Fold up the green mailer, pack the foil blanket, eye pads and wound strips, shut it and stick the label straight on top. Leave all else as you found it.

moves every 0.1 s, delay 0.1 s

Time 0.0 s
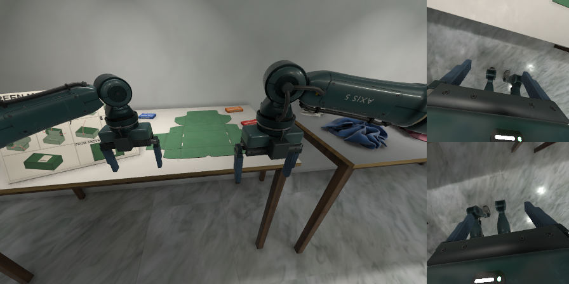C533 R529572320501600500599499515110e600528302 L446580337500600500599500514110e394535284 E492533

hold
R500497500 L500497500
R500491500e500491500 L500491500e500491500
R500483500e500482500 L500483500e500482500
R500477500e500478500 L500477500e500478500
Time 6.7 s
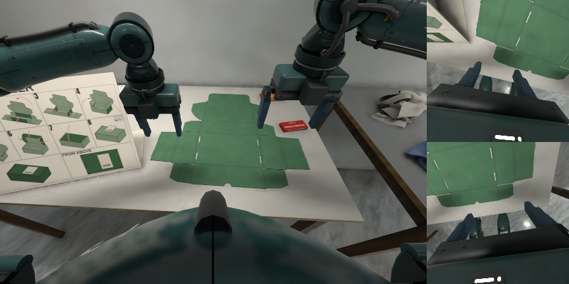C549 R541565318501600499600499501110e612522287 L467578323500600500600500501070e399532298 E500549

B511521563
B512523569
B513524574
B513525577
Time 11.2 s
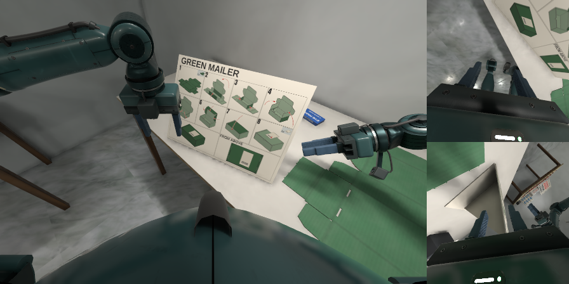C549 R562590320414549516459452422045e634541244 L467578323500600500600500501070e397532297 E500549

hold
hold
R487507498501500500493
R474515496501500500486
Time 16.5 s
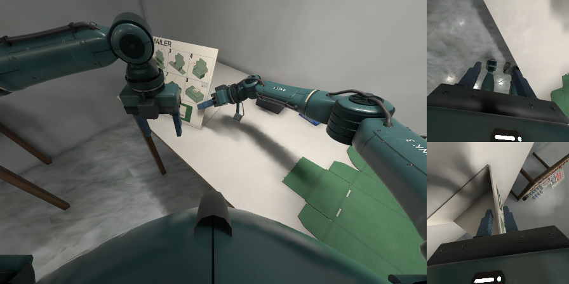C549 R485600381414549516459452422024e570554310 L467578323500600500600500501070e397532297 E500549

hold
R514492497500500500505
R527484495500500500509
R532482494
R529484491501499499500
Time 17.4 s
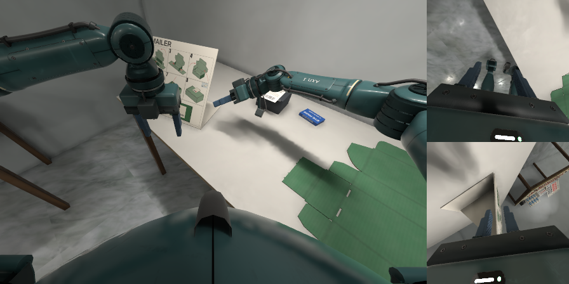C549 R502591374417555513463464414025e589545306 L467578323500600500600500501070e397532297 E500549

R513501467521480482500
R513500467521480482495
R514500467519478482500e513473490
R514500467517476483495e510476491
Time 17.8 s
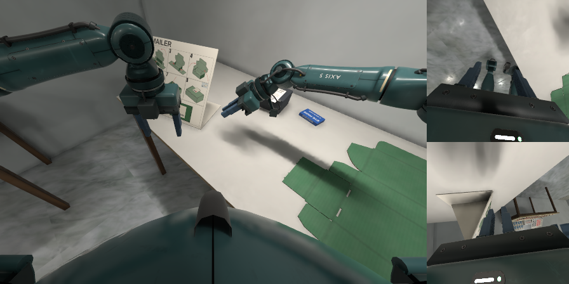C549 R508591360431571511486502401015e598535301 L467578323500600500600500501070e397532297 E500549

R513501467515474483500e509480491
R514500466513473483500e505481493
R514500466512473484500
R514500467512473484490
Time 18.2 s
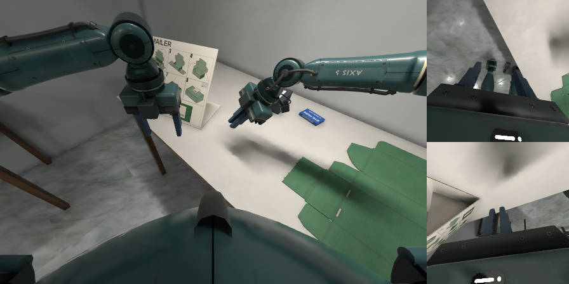C549 R514591345447585506528524407010e602525298 L467578323500600500600500501070e397532297 E500549

R514500467512473484500
R514499468510472484500
R514499467507471485500
R514500466504470485500e498487497
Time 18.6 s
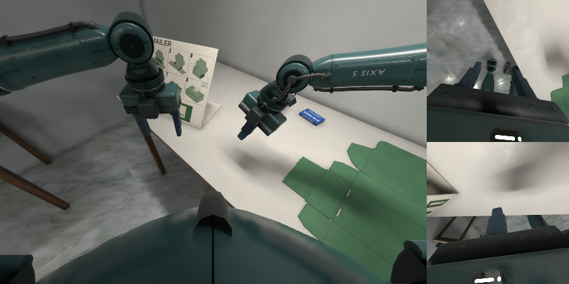C549 R521591331466594505568528432000e604519294 L467578323500600500600500501070e397532297 E500549

R515499466502469485500e496487498
R514499467502469485500e495488499
R514499467502469485500e495489500
R514499469502471486500e494488500
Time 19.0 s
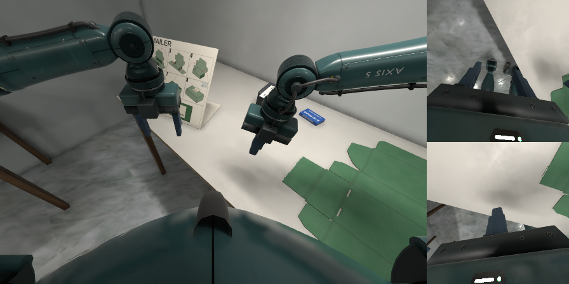C549 R528590316487599499595512473000e603513293 L467578323500600500600500501070e397532297 E500549

R509499482502482492500
R503500494500494497500
hold
hold
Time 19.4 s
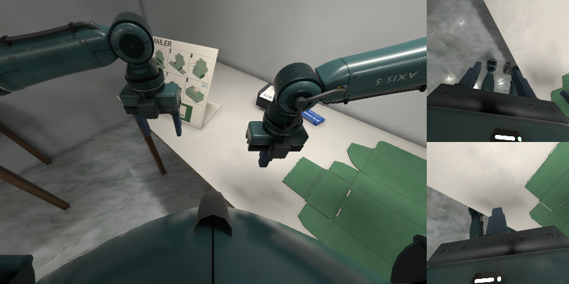C549 R532590308500600500600500501000e601510293 L467578323500600500600500501070e397532297 E500549

B500500499
B499498494
B497494484
B495491473
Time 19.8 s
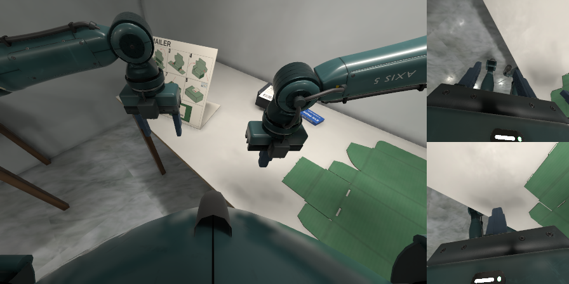C549 R532590308500600500600500501000e601510293 L467578323500600500600500501070e397532297 E500549

B493487462
B491484452
B489481443
B487479435
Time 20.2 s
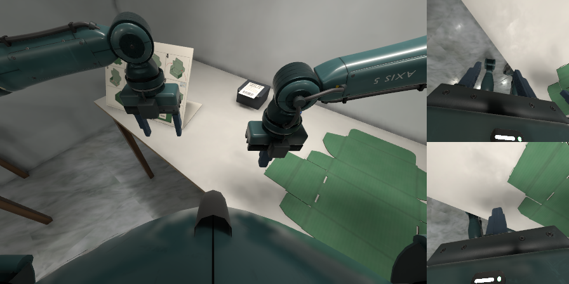C549 R532590308500600500600500501000e601510293 L467578323500600500600500501070e397532297 E500549

B486477429
B485476426
B485475423
B485475422
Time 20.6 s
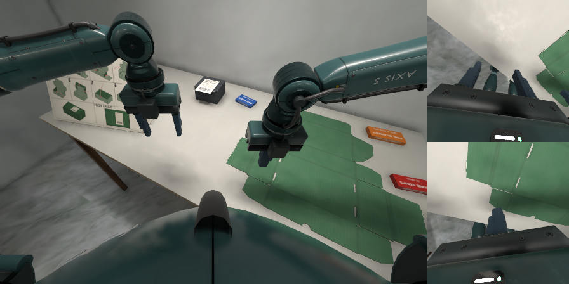C549 R532590308500600500600500501000e601510293 L467578323500600500600500501070e397532297 E500549

B485475423
B485476426
B486477430
B488479436
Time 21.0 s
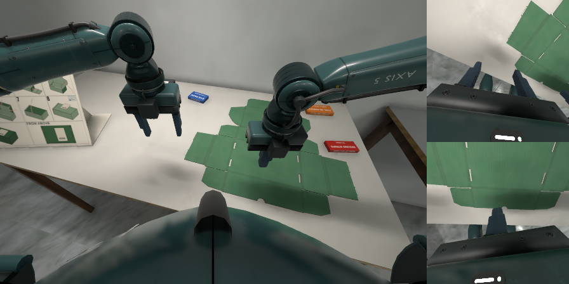C549 R532590308500600500600500501000e601510293 L467578323499600500600501501070e397532297 E500549

B489482444
B491484452
B493487462
B495491472
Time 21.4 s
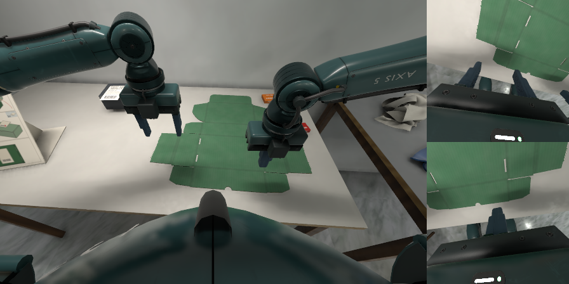C549 R532590308500600500600500501000e601510293 L467578323499600500600501501070e397532297 E500549

B497495484
hold
hold
R486514493500489500500 L510513512500510500506 B500500500
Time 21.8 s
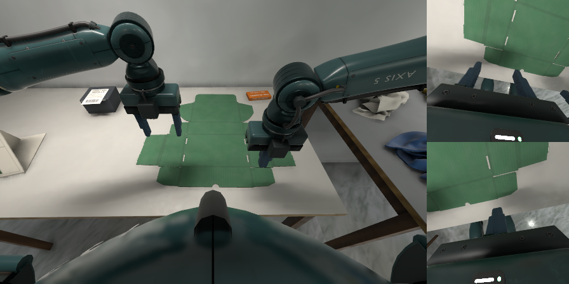C549 R532590308500600500600500501000e601510293 L467578323499600500600501501070e397532297 E500549

R473529485500478500500 L521525524500520500512
R468535482500474500500 L526530529500523500500
R468534482500474500500 L525529529500523500506
R468533482500474500500e459517523 L525529529501524500500
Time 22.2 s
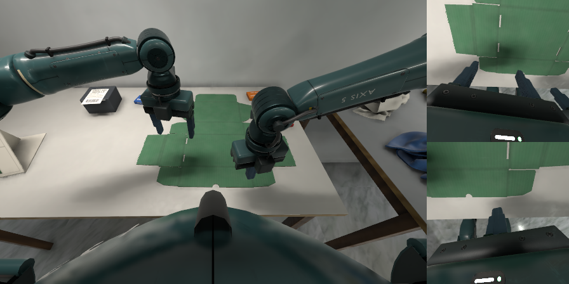C549 R522600302500600500596500526000e591515301 L474586331500600499598500478082e405536302 E500549

R470531484500475500500e460516519 L526529529501524499506
R481519490500484501500 L525530529501523499500
R494507496 L525529528501523500506
L525527527501522500500
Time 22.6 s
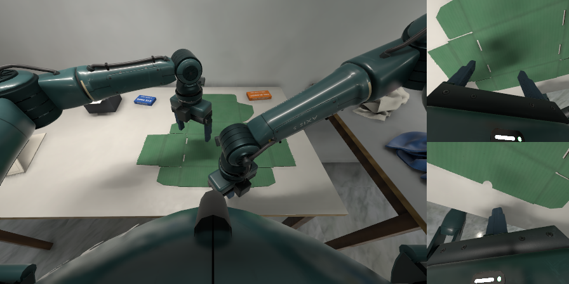C549 R511612296501600500582500557000e576521309 L485599343500600499584500445093e419542308 E500549

L522525524501520500500
L513517517501513500500
L507507509501506499500
hold
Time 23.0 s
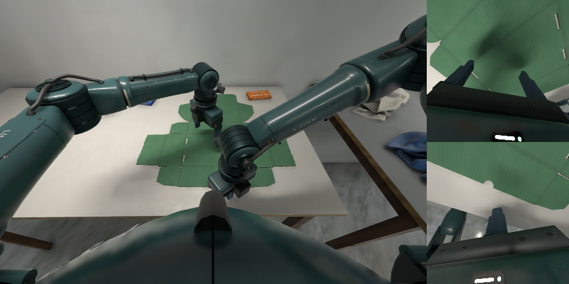C549 R511613296500600500582500557000e576522309 L494609353499600499566500424100e432547311 E500549

L501500501500501500500
L500500500
hold
L499502500
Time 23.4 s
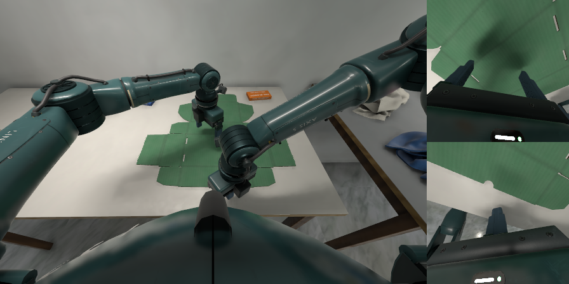C549 R511613296500600500582500557000e576522309 L494610354500600500564500423100e433548311 E500549

L497515500e498504499
R499502501 L495527500
R498512507 L496524500
R497521512 L498515500
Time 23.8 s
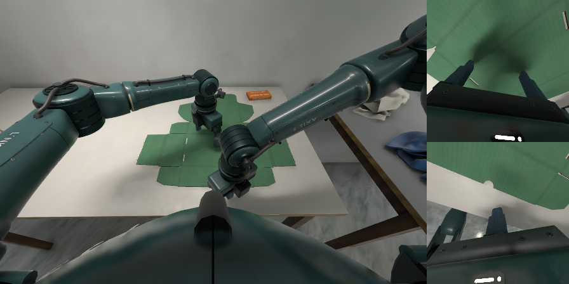C549 R511613296500600500582500557000e576522309 L493616354500600499564500423100e433550311 E500549

R498519512 L500512500
R499511511 L500513500
R500504511
R500503513501500500500 L500514500
